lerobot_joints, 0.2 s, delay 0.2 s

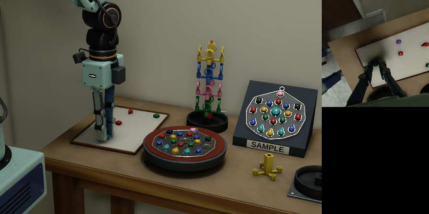R joints -22 44 -30 106 33 39 67, 510 -17 28, -1 -1 -100, 100 -9 -1, 21. Torso joints 411. Base. Camera -564 -524 575, 88 30 -38, 33 -94 2
{"j1.pos": -21.6, "j2.pos": 44.5, "j3.pos": -30.3, "j4.pos": 105.8, "j5.pos": 33.4, "j6.pos": 39.3, "j7.pos": 67.2, "grip.pos": 15, "t1.pos": 411.4, "forward.pos": 0.0, "left.pos": 0.0, "turn_left.pos": 0.0}

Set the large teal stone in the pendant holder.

{"j1.pos": -22.0, "j2.pos": 43.3, "j3.pos": -31.1, "j4.pos": 106.0, "j5.pos": 32.7, "j6.pos": 40.3, "j7.pos": 67.5, "grip.pos": 11, "t1.pos": 411.4, "forward.pos": 0.0, "left.pos": 0.1, "turn_left.pos": 0.0}
